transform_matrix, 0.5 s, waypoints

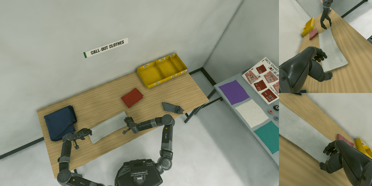R 521 -130 44, 11 1 -99, 99 7 11, 35, tips 15 22 124, 21 72 125, 4 73 125, -13 73 122, -28 75 109. L 552 260 102, 1 -9 -100, -19 98 -9, 54, tips 15 -13 124, 21 -81 125, 4 -81 125, -12 -81 122, -28 -84 109. Base. Camera 9 60 1736, 40 -24 -88, -44 -90 4
right matrix: -0.073 0.991 0.108 0.521 0.997 0.072 0.014 -0.130 0.006 0.109 -0.994 0.044; gripper: 0.035; thumb: 0.015 0.022 0.124; index: 0.021 0.072 0.125; middle: 0.004 0.073 0.125; ring: -0.013 0.073 0.122; little: -0.028 0.075 0.109
left matrix: -0.981 -0.193 0.014 0.552 -0.194 0.977 -0.086 0.260 0.003 -0.087 -0.996 0.102; gripper: 0.054; thumb: 0.015 -0.013 0.124; index: 0.021 -0.081 0.125; middle: 0.004 -0.081 0.125; ring: -0.012 -0.081 0.122; little: -0.028 -0.084 0.109
base: 0.000 0.000 0.000

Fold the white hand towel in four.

right matrix: -0.073 0.991 0.108 0.521 0.997 0.073 0.004 -0.127 -0.004 0.108 -0.994 0.023; gripper: 0.036; thumb: 0.015 0.021 0.124; ring: -0.013 0.074 0.122
left index: 0.021 -0.080 0.125
